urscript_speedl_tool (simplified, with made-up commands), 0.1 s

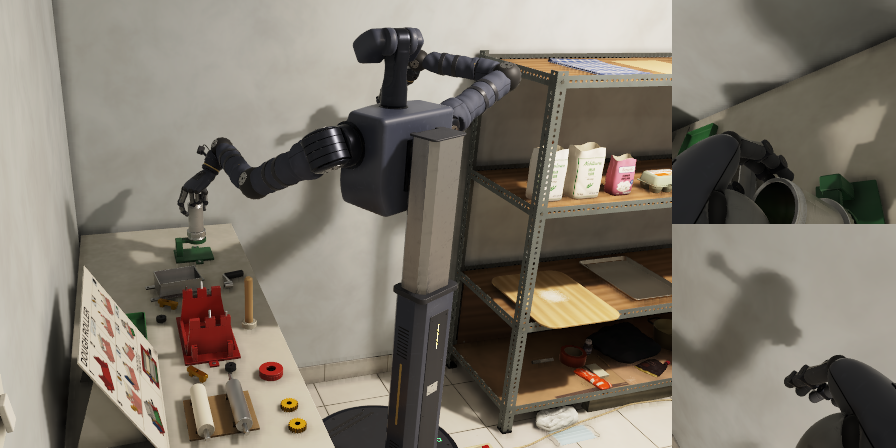R 209 513 2406, 0 100 0, -68 0 73, 96, tips 15 -12 123, 21 106 124, 4 106 125, -13 107 122, -28 104 102. L -440 793 2093, -1 100 1, 73 0 68, 53, tips 15 -12 124, 24 -80 125, 6 -81 125, -10 -40 66, -22 -39 59. Base. Camera 961, 1 37 93, 100 -4 0

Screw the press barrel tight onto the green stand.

right: speedl(in_tool([-0.003, 0.002, 0.002, 0.00, 0.00, 0.00]), a=5)
right: rq_move(0)
right: set_thumb([0.000, 0.000, 0.000])
right: set_index([0.000, 0.000, 0.000])
right: set_middle([0.000, 0.000, 0.000])
right: set_ring([0.000, 0.000, 0.000])
right: set_little([0.000, 0.000, 0.000])
left: speedl(in_tool([-0.002, 0.004, 0.001, -0.01, -0.02, -0.29]), a=5)
left: rq_move(132)
left: set_thumb([-0.001, 0.013, 0.000])
left: set_index([0.000, 0.017, 0.000])
left: set_middle([0.000, 0.024, 0.000])
left: set_ring([0.000, 0.000, 0.000])
left: set_little([0.000, 0.000, 0.000])
set_base([0.000, 0.000, 0.00])
